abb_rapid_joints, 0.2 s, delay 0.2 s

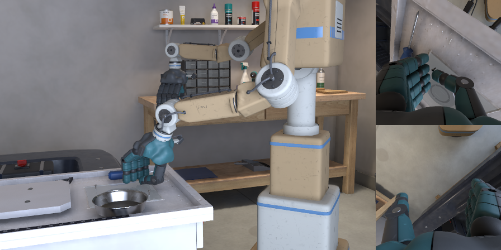R joints 51 12 46 14 -95 -84, 661 -241 187, 0 0 -100, 0 100 0, 156, tips 0 -96 181, 43 93 184, 14 93 184, -14 93 184, -43 93 184. L joints -12 28 92 37 -53 -18, 418 411 21, 46 -10 -88, -86 19 -47, 5, tips 0 -3 171, 43 -34 184, 14 -34 184, -14 -34 184, -43 -34 184. Torso joints 686. Camera -326 1503 415, 46 -87 -16, -88 -47 -2
T_ROB_R: MoveAbsJ [50.5,11.8,46.3,13.7,-95.3,-84.4], vmax, fine, tool0;
T_ROB_R: g_MoveTo 156.4;
T_ROB_R: Set_thumb [0.0,-95.8,180.6];
T_ROB_R: Set_index [42.7,92.9,183.7];
T_ROB_R: Set_middle [14.2,92.9,183.7];
T_ROB_R: Set_ring [-14.2,92.9,183.7];
T_ROB_R: Set_little [-42.7,92.9,183.7];
T_ROB_L: MoveAbsJ [-12.0,28.0,92.1,37.0,-52.9,-18.4], vmax, fine, tool0;
T_ROB_L: g_MoveTo 5.2;
T_ROB_L: Set_thumb [0.0,-3.0,171.1];
T_ROB_L: Set_index [42.7,-34.0,183.5];
T_ROB_L: Set_middle [14.2,-34.0,183.5];
T_ROB_L: Set_ring [-14.2,-34.0,183.5];
T_ROB_L: Set_little [-42.7,-34.0,183.5];
Set_torso [686.4];

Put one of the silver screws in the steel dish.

T_ROB_R: MoveAbsJ [50.6,11.8,46.1,13.7,-95.2,-84.4], vmax, fine, tool0;
T_ROB_L: MoveAbsJ [-11.6,27.3,90.6,36.7,-52.1,-19.3], vmax, fine, tool0;
T_ROB_L: g_MoveTo 5.0;
T_ROB_L: Set_thumb [0.0,-2.4,171.1];
T_ROB_L: Set_index [42.7,-34.0,183.4];
T_ROB_L: Set_middle [14.2,-34.0,183.4];
T_ROB_L: Set_ring [-14.2,-34.0,183.4];
T_ROB_L: Set_little [-42.7,-34.0,183.4];
